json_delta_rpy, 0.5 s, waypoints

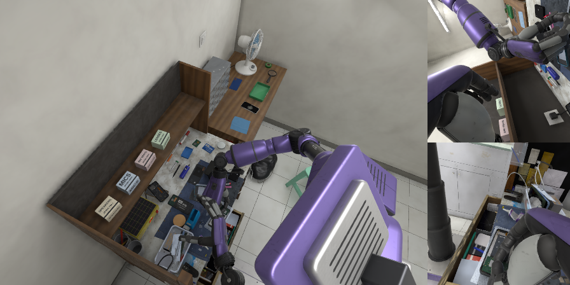R 431 -351 25, -41 6 -91, 14 99 0, 0, tips 29 70 195, 32 91 198, 11 76 128, -18 70 114, -37 69 103. L 532 -130 323, 96 -5 -28, 1 99 -16, 168, tips 26 19 216, 37 -182 218, 7 -183 219, -22 -184 213, -49 -181 180. Camera 341 194 1552, 20 -53 -83, -90 -43 6

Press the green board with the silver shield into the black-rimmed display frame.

{"right": {"position": {"x": 1.4, "y": -0.1, "z": -5.0}, "rotation": {"roll": -2.5, "pitch": -15.3, "yaw": 0.3}, "thumb": {"thumb_x": 2.0, "thumb_y": 14.0, "thumb_z": -6.0}, "index": {"index_x": 3.0, "index_y": -14.0, "index_z": -7.0}, "middle": {"middle_x": 0.0, "middle_y": 0.0, "middle_z": -11.1}, "ring": {"ring_x": 0.2, "ring_y": 1.1, "ring_z": -9.7}, "little": {"little_x": 1.3, "little_y": 2.1, "little_z": -8.2}}, "left": {"position": {"x": 0.3, "y": -0.7, "z": -0.4}, "rotation": {"roll": -0.1, "pitch": 0.1, "yaw": -0.2}, "thumb": {"thumb_x": -0.1, "thumb_y": -0.1, "thumb_z": 0.0}, "index": {"index_x": 0.1, "index_y": 0.1, "index_z": 0.0}, "middle": {"middle_x": 0.0, "middle_y": 0.1, "middle_z": 0.0}, "little": {"little_x": 0.0, "little_y": 0.1, "little_z": 0.1}}}
